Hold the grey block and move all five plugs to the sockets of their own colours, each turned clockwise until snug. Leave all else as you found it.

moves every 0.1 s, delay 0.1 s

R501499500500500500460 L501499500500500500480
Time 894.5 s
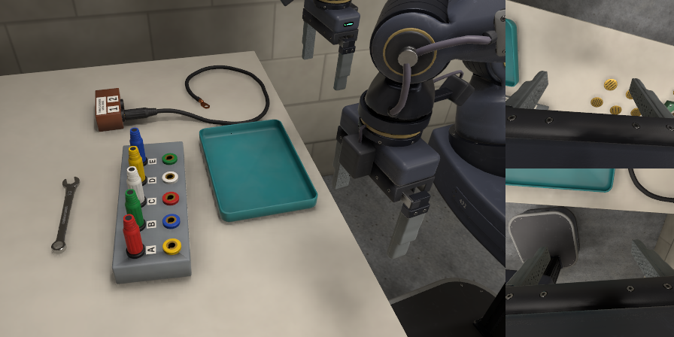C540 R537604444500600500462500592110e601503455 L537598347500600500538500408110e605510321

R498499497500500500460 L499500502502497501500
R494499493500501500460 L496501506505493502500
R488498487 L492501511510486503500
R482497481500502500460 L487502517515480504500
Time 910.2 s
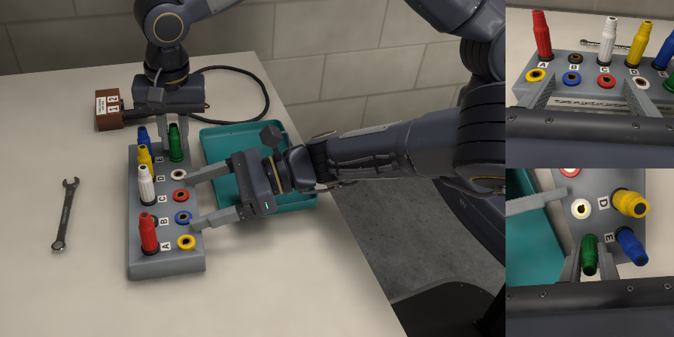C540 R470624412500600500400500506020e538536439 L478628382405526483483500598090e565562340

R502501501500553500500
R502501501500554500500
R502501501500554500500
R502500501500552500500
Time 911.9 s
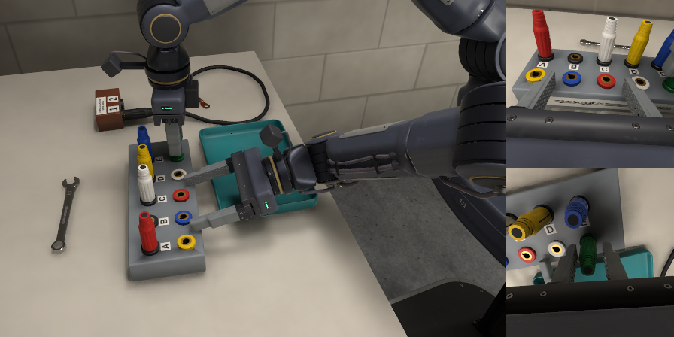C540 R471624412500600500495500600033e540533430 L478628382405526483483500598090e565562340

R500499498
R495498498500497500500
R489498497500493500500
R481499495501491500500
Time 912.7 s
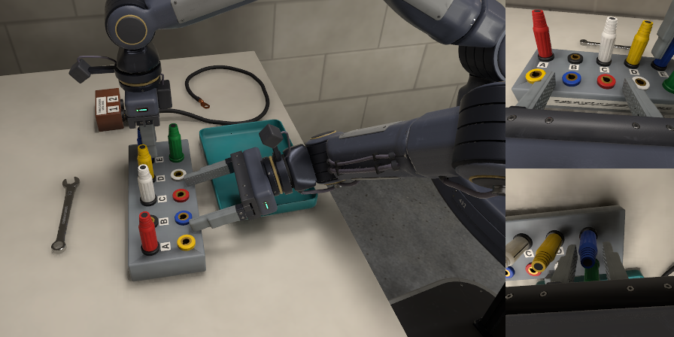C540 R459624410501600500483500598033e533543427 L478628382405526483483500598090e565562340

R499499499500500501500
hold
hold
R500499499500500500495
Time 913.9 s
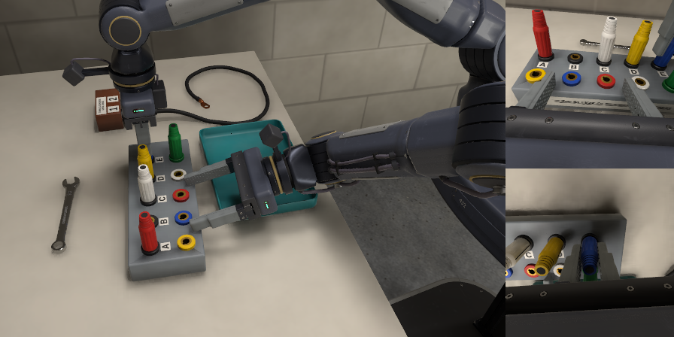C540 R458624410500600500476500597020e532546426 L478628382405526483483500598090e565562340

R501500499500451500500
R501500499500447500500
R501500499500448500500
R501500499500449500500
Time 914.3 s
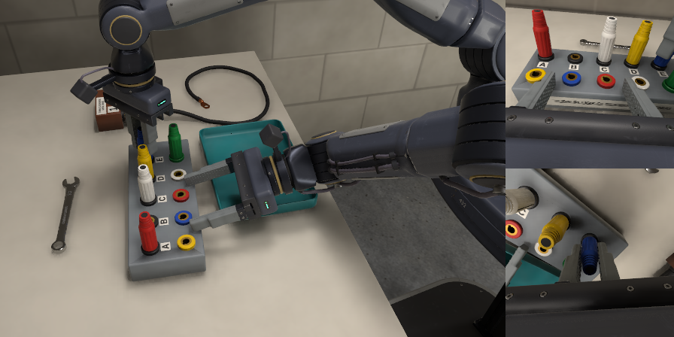C540 R458624410500600500415500552020e532546428 L478628382405527483483500598090e565562340

R502500499500448500500
R502500499500447500500
R502500499500447500500
R502500499500448500500
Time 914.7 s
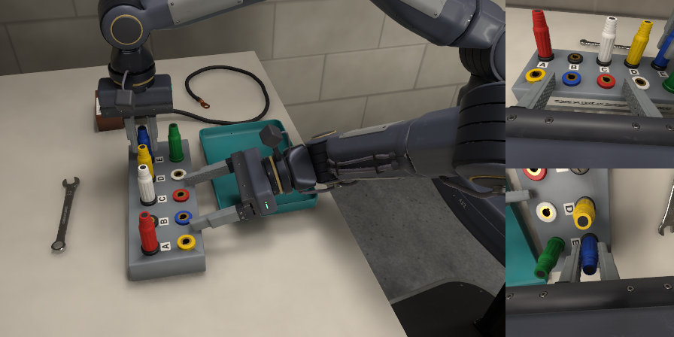C540 R458623410500600500403500475020e531548431 L478628382405526483483500598090e565562340

R502501499500450500500
R502501499500460500500e498506506
R502501499500472500500
R502499499500486500500
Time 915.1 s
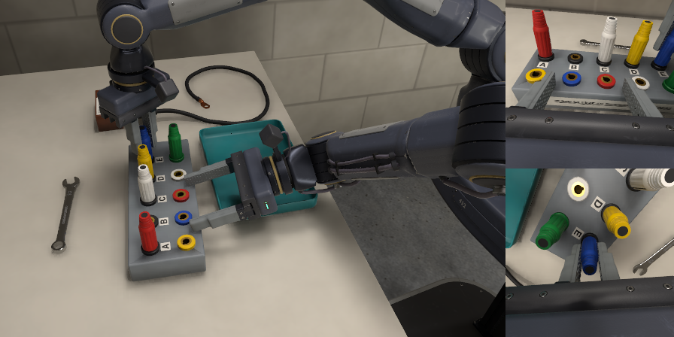C540 R457623410500600500440500420020e531549434 L478628382405526483483500598090e565562340

R502497499
R502495499500501500500
R502493499500503500500
hold
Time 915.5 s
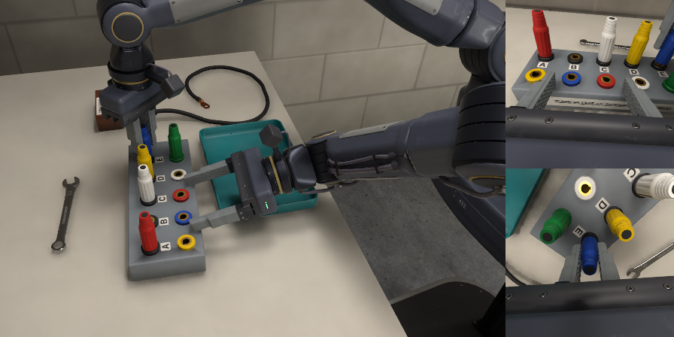C540 R458623410500600500446500416020e531549434 L478628382405526483483500598090e565562340

hold
hold
R502491499
R503482498500501500500
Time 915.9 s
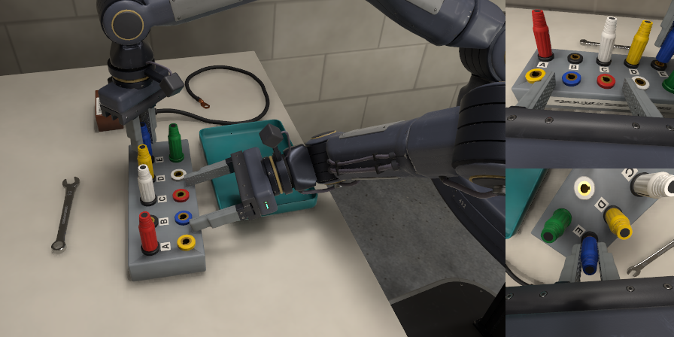C540 R458622410499600500444500417020e531548434 L478628382405526483483500598090e565562340

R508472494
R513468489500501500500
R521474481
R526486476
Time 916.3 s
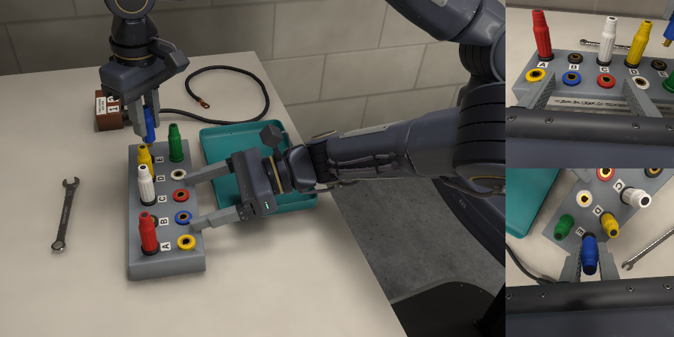C540 R462610406499600500443500418020e534542434 L478628382405527483483500598090e565562340

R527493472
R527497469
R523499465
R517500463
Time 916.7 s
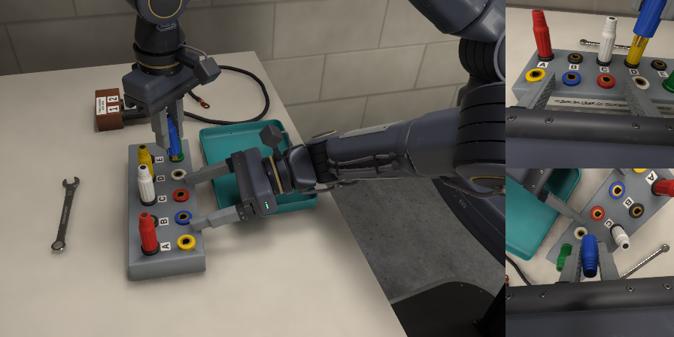C540 R473607393499600500443500418020e539534432 L478628382405527483483500598090e565562340

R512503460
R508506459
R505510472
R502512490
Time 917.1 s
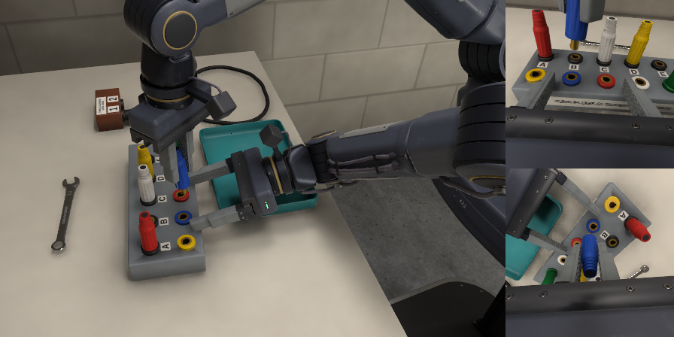C540 R477610376500600500444500417020e539535423 L478628382405527483483500598090e565562340

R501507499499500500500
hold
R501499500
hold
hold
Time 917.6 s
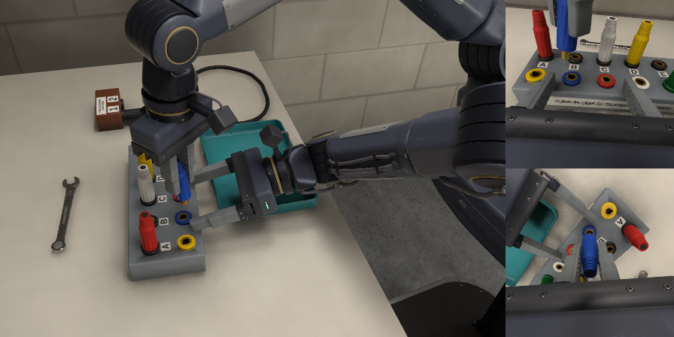C540 R477612375500600500443500418020e538536422 L478628382405526483483500598090e565562340

hold
R501500500
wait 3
R500501500502500502500
R500502500503500504500
R500503500504500506500
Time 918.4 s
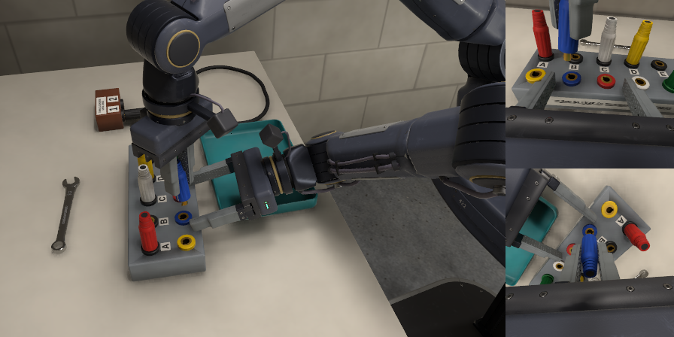C540 R477613375498600502443500417020e538536421 L478628382405526483483500598090e565562340

R500504501505500507500
R500504500505500507500
R500503500503500505500
hold
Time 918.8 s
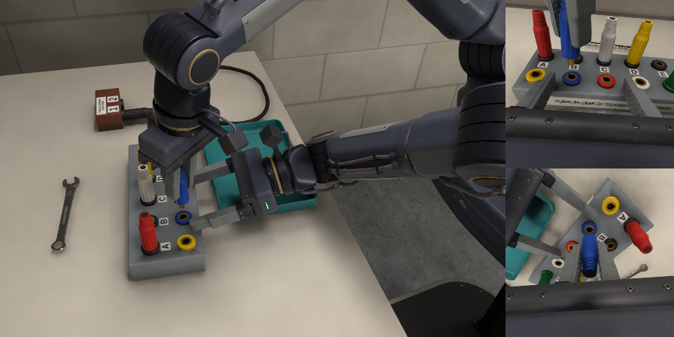C540 R477615375489599508443501418020e540533419 L478628382405527483483500598090e565562340

hold
hold
R501503499
R501508500
R501510500
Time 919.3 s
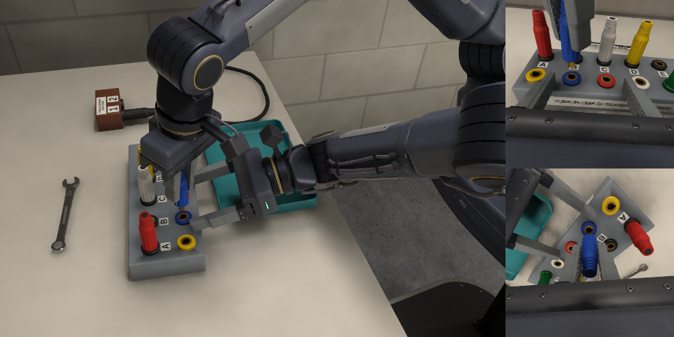C540 R476617375488599509443500418020e540533419 L478628382405527483483500598090e565562340

R501510500
R502508500
R502506501
R501506500
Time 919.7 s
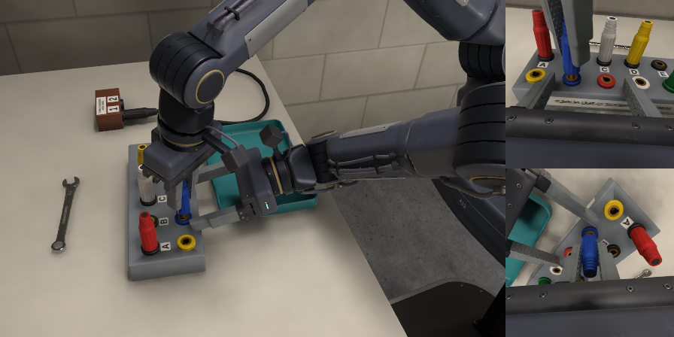C540 R477621376488599509443500418020e539535419 L478628382405526483483500598090e565562340

R501509500501500500500
hold
hold
hold
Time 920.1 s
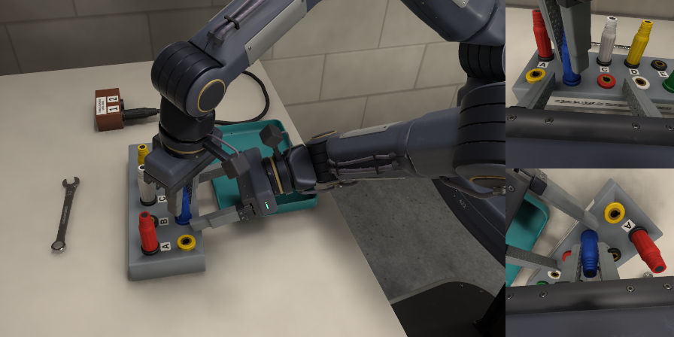C540 R477623375487599509443500418020e538536418 L478628382405526483483500598090e565562340

R501501500500503500500
R501501500500507500500
R501501501500517500500
R501501501500528500500
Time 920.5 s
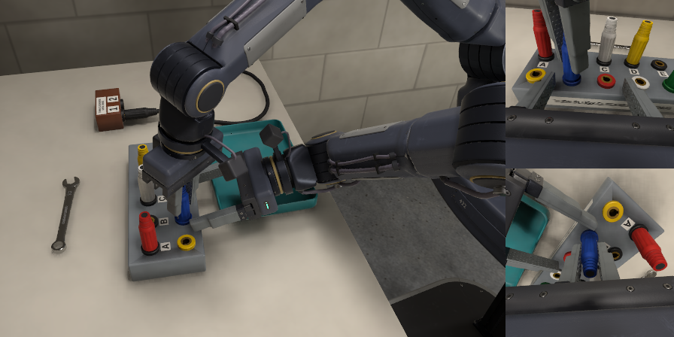C540 R477623376488599510437500423020e538536418 L478628382405527483483500598090e565562340

R502501501500537500500
R502501501500542500500
R502501501500544500500
R502501501500544500500
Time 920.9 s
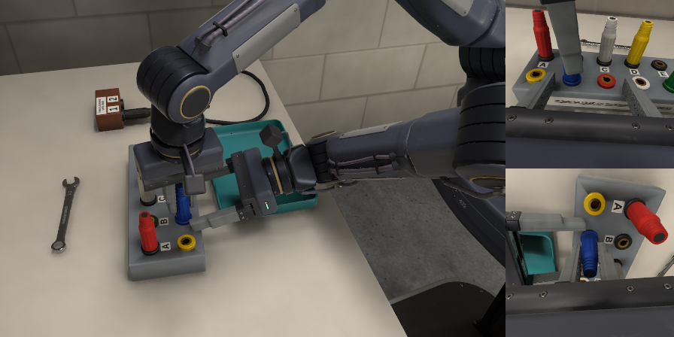C540 R477623376494599514408500461020e538538412 L478628382405526483483500598090e565562340

R502501501500544500500e495511493
R502501501500545500500
R502501500500544500500
R502501500500545500500
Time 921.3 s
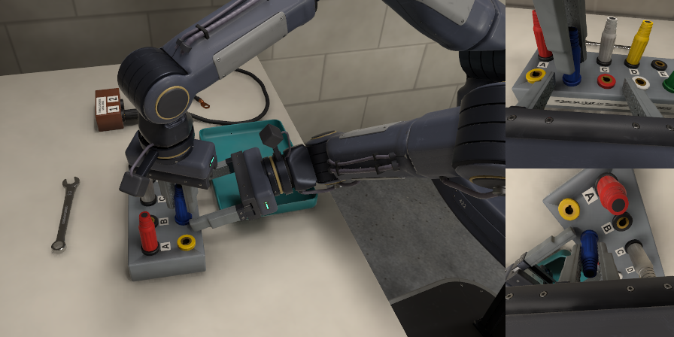C540 R477624376504599515403500526020e537541409 L478628382405527483483500598090e565562340

R502500500500544500500
R502500500500544500500
R502500500500545500500
R502500500500542500500
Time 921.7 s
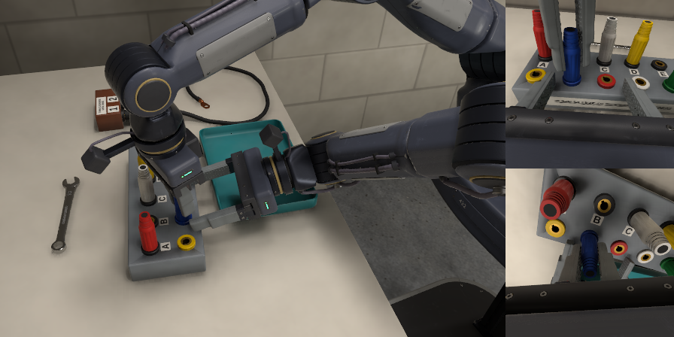C540 R478624375513599509441500581020e536544407 L478628382405526483483500598090e565562340

R502500500500537500500
R502500500500528500500
R502500500500517500500
hold
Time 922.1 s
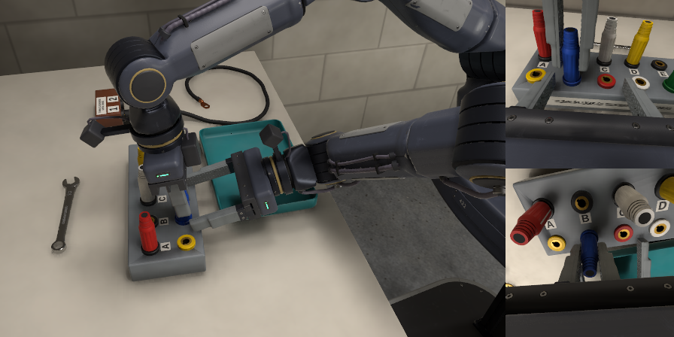C540 R478624375516599501490500599021e536543408 L478628382405526483483500598090e565562340

hold
R500500500500501500513
hold
hold
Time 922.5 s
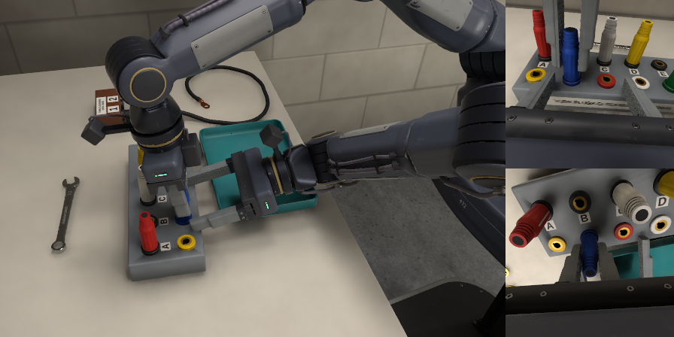C540 R478624375516599501495500600021e536543408 L478628382405527483483500598090e565562340

hold
R501498500500500501500
R501491500499497505500
R499482499499493508500
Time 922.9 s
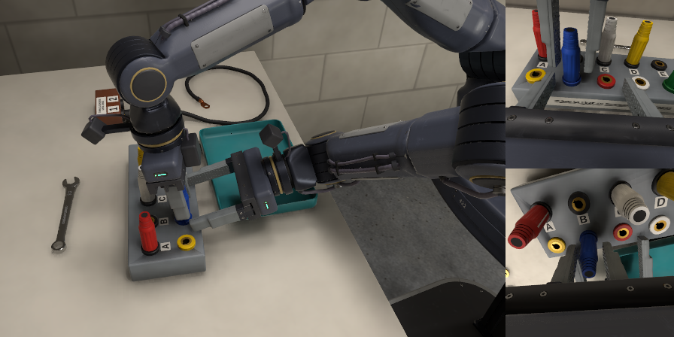C540 R478624375514599501495500600033e536543408 L478628382405526483483500598090e565562340

R498470500499492510500
R495463502499493510500
R485471509500496506500
R474485517
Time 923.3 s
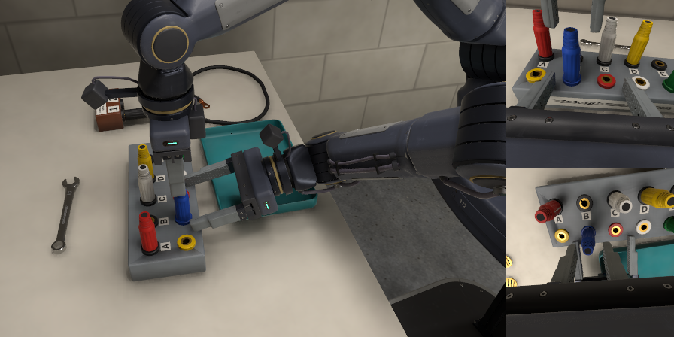C540 R475610376500600500484500599033e542532411 L479628382405527483483500598090e565562340

R469499521
R472510519
R483524512
R494534505
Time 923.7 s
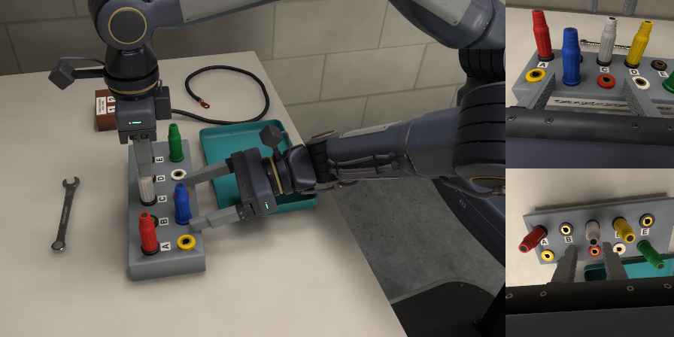C540 R464610384500600500484500599033e536541412 L478628382405526483483500598090e565562340

R500531501
R501522500
R501510500
hold
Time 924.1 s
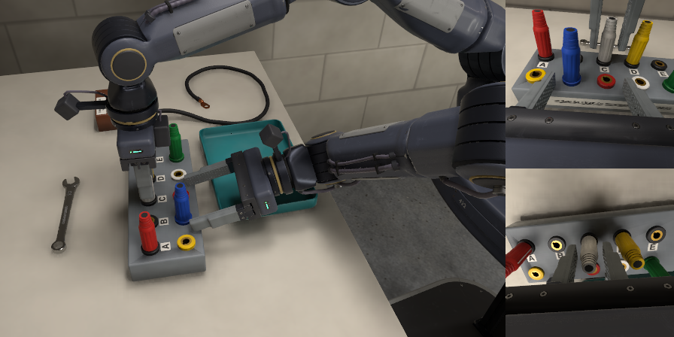C540 R462624385500600500484500599033e533546412 L478628382405526483483500598090e565562340

hold
R501499499
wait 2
R500499499500499500495
R500499498500499500466
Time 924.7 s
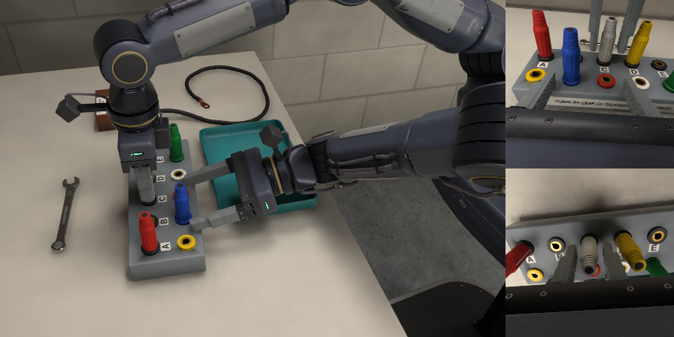C540 R462624385500600500484500599033e533546412 L478628382405526483483500598090e565562340

R501499499500500500500
hold
R501499499
R501499499500498500500
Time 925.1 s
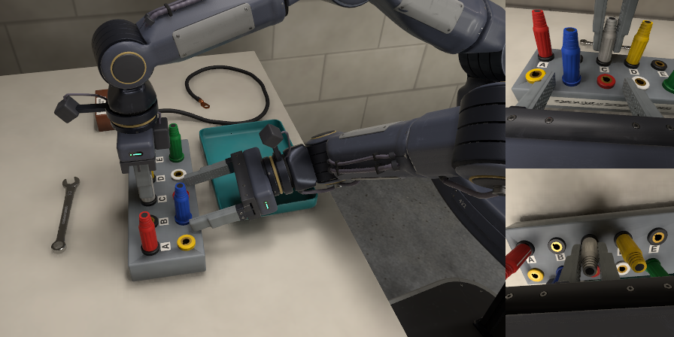C540 R462624385500600500483500599021e533547412 L478628382405526483483500598090e565562340

R501499499500489500500
R501499499500476500500
R501499499500462500500
R501499499500451500500
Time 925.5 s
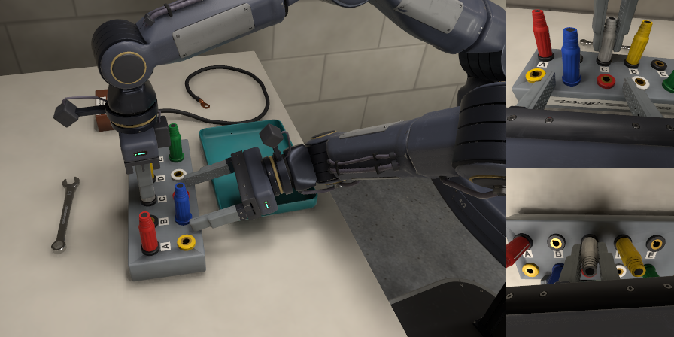C540 R462624385500600500472500596020e533547413 L478628382405526483483500598090e565562340

R501499499500448500500
R501500499500448500500
R501500499500448500500
R501500499500448500500
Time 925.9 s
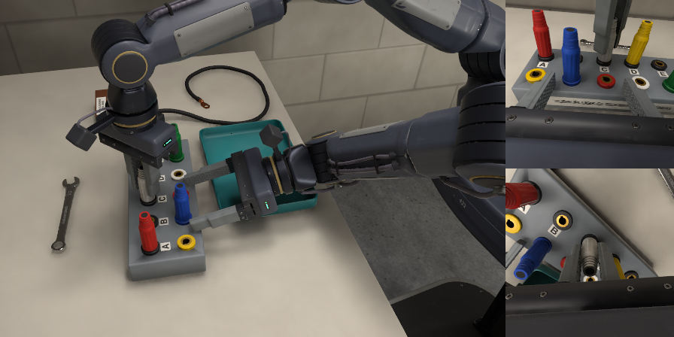C540 R462624385500600500410500544020e532548415 L478628382405527483483500598090e565562340

R501500499500447500500
R501500499500448500500
R501500499500448500500
R501500499500449500500
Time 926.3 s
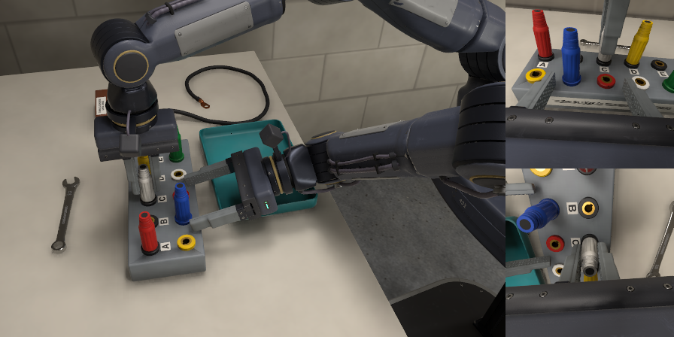C540 R462624385500600500406500467020e531549418 L478628382405527483483500598090e565562340

R501500499500459500500
R501500499500472500500
R501499499500485500500
R501497499
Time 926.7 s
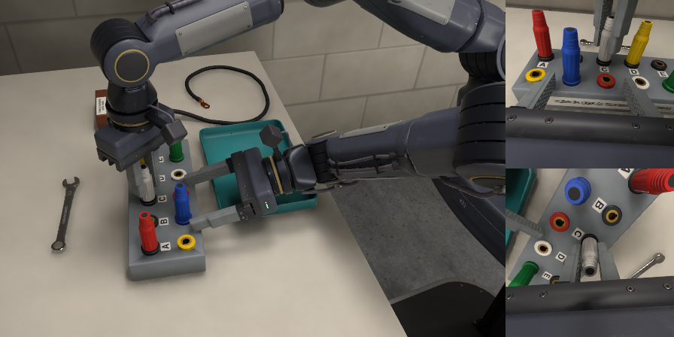C540 R462624385500600500442500418020e531549420 L478628382405526483483500598090e565562340

R501495499500501500500
R501493499500503500500
R501495499
hold
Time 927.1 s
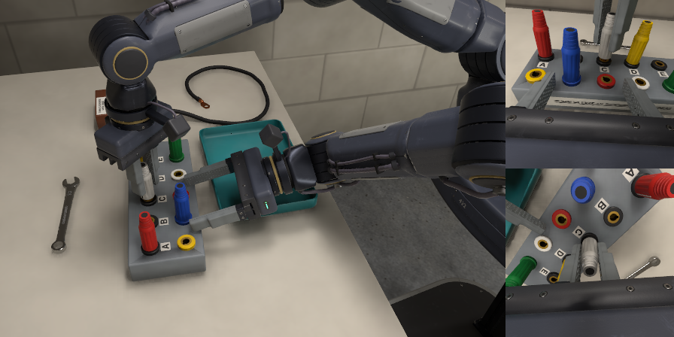C540 R462622385500600500444501417020e531549419 L478628382405526483483500598090e565562340

hold
R501491499
R502482501
R507473508500501501500
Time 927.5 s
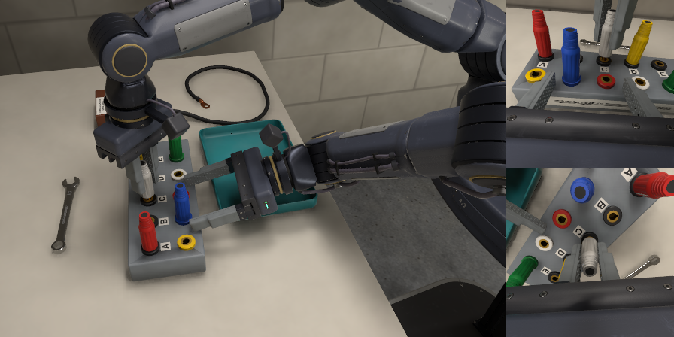C540 R462621385500600500444500417020e531549419 L478628382405526483483500598090e565562340

R514471518500501500500
R522480530
R527494536
R520503526
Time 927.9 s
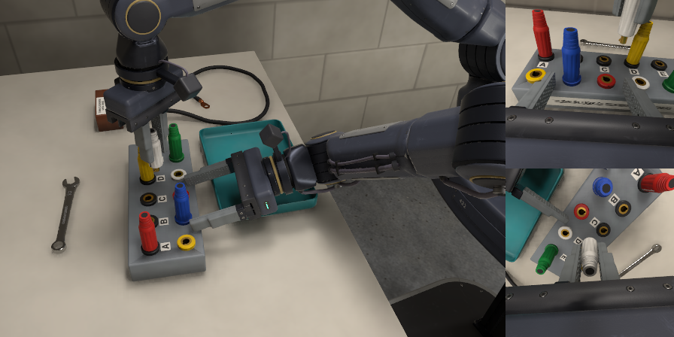C540 R466611390500600500443500418020e536537427 L478628382405527483483500598090e565562340

R509507511
R502506501
hold
hold
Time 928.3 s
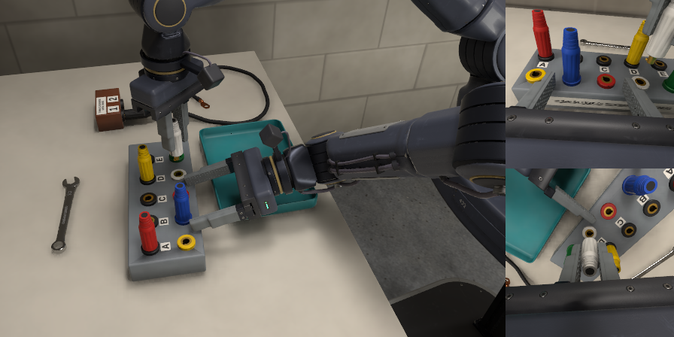C540 R473613399500600500443500418020e540533434 L478628382405527483483500598090e565562340

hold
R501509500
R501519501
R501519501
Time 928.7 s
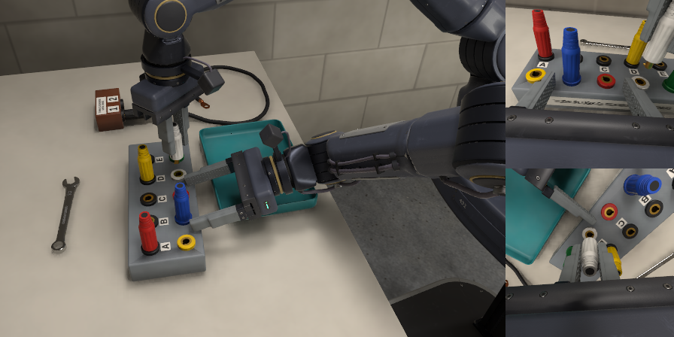C540 R473616400500600500443500418020e540533434 L478628382405526483483500598090e565562340

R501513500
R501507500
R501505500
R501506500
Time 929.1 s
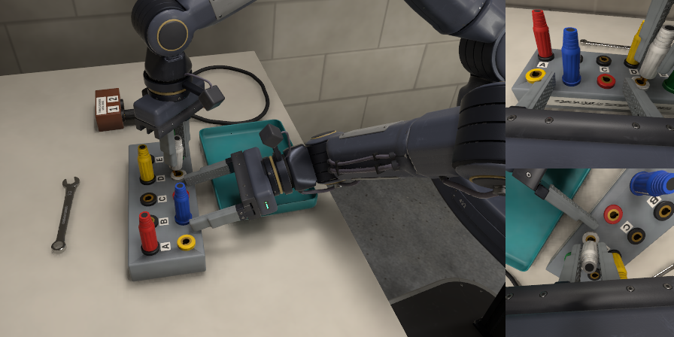C540 R473621400500600500443500418020e538535434 L478628382405527483483500598090e565562340

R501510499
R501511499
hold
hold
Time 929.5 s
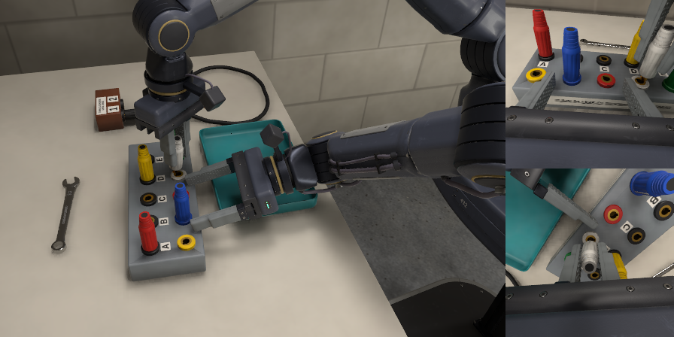C540 R473621400500600500443500418020e538536434 L479628382405527483483500598090e565562340

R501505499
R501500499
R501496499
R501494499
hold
